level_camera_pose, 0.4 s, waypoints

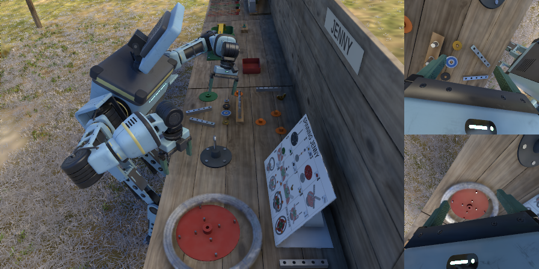R -149 736 782, 0 100 0, 64 1 77, 110. L 36 771 1314, -24 94 -24, -95 -28 -12, 110. Base. Camera 1811, -5 62 78, 100 8 0
R463684445500600500564501577110 L509693578476594476405472488110 B500500500

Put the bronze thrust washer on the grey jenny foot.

L511695574491599491400491502110
